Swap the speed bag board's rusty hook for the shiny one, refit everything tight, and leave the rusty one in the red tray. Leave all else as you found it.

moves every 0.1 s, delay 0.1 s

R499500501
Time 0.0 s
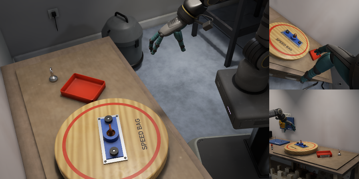C545 R521648448500600500400500492080t513490603i518589604m503590605e616617486

hold
R499501501e501496500
Re502491501
Re503485501
Re503481501
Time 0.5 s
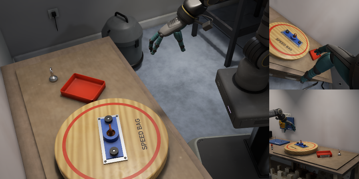C545 R521648448500600500400500492080t513490603i518589604m503590605e616616486

Re503479501
Re503477501
Re502477501
Re501477501
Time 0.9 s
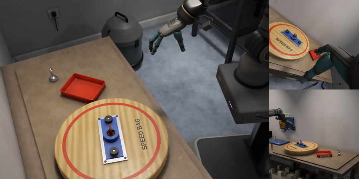C545 R521648448500600500400500492080t513490603i518589604m503590605e618606486

R500500500e501479500
Re501482500
R499499501
Re500492500
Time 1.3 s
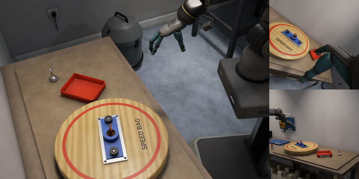C545 R521648448500600500400500492080t513490603i518589604m503590605e618601486

hold
hold
hold
hold
B503499503
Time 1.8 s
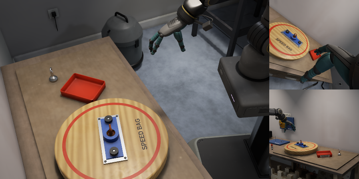C545 R521648448500600500400500492080t513490603i518589604m503590605e618599486

B512496513
B525492527
B538489540
B548486551
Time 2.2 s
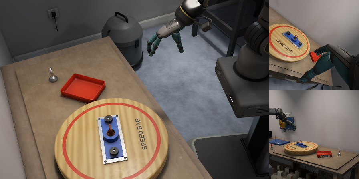C545 R518648444499600500401500488080t513490603i518589604m503590605e612599487

B554484558
B557484561
B556485559
B550486553
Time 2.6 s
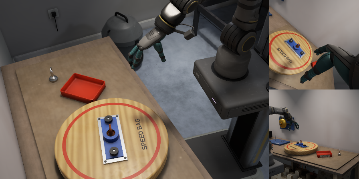C545 R503648430500600500404500471080t513490603i518589604m503590605e590599488

B540488543
B528492531
B515496516
hold
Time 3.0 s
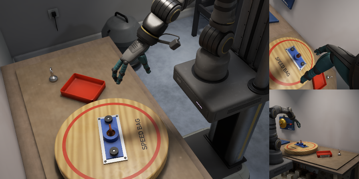C545 R492648417500600500409500459080t513490603i518589604m503590605e571599485

hold
hold
hold
hold
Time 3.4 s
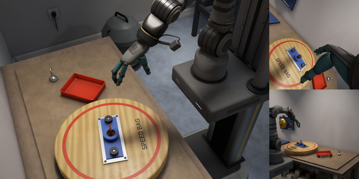C545 R493648416500600500409500458080t513490603i518589604m503590605e570599485

hold
hold
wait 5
R496503501500503500500t500505501i500495501m500494500
R494507501500507500500t500511501i500489501m500489500
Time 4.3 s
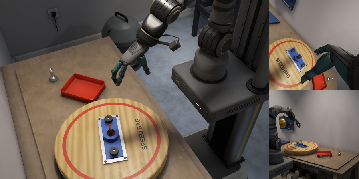C545 R492648416500600500409500458080t513490603i518589604m503589605e570599485

R490512501500513500500t500511501i500488501m500488500
R488516502500517500500t500512500i500489500m500488500
R486519502500520500500t500511500i500489500m500488500
R486521502500522500500t500501500i500501500m500499500
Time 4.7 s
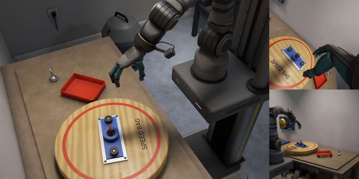C545 R489652416500600500404500473058t513504605i518574606m503575605e568599483

R485521502500523500500t500512500i500493500m500496500
R485522502500523500500t500502500i500498500
R485522502500522500500t500503500m500495500
R485521502500522500500t500503499i500498499m500498499
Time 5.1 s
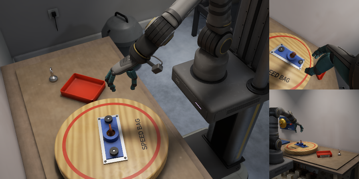C545 R484660417500600500400500501045t513511605i518569606m503570605e563599478

R485521502500522500500t501520496i500487498m500494499
R485521502500523501500t500501500i500498500m500499500
R486522502500523501500
R486521502500522500500
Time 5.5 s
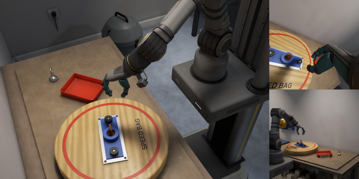C545 R479669418500600500405500532036t513517604i518564605m503566605e554602470

R486521503500522500500
R485521503500522500500
R485522503500522500500
R486521502500522500500
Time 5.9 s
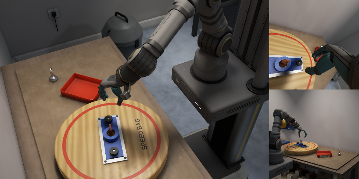C545 R474676418500600500417500556041t513513605i518566606m503567605e546607463

R487519502500520500500
R488517502500518500500
R491512502500513500500
R494508501500508500500
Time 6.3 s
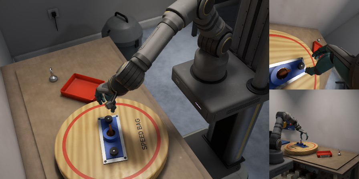C545 R470682419500600500431500572041t513513605i518566606m503567605e541611458

R497503501500504500500
R499501501
hold
hold
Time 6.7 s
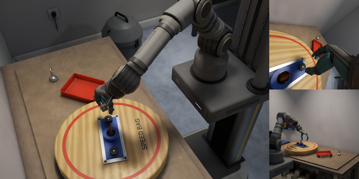C545 R469683419500600500435500576041t513513605i518566606m503567605e539613456

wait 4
R500508500
R501518500
R501528500
R501533500499500501500
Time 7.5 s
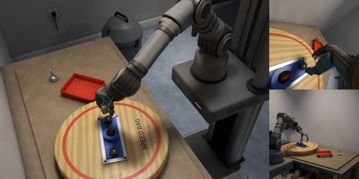C545 R469687419501600500435500576041t513513605i518566606m503567605e538614455

R501530500
R501525500
R501515500
R500507501
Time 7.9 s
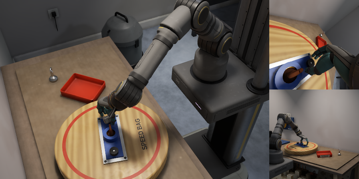C545 R470697418500600500435500576041t513513605i518566606m503567605e537616453

hold
hold
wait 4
R500499500500496500500t500506500i500494500m500495500
R500499500500492500500t500511500i500489500m500489500
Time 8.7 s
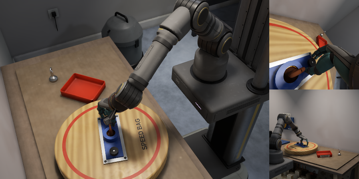C545 R470698419500600500435500576041t513513605i518566606m503567605e537616453

R500500500500489500500t500504500i500497500m500499500
R500500501500489500500t501515497i500491498m500495499
R499500501500488500500t500503500i500496500m500496500
R499499501500486500500t500499500m500495500
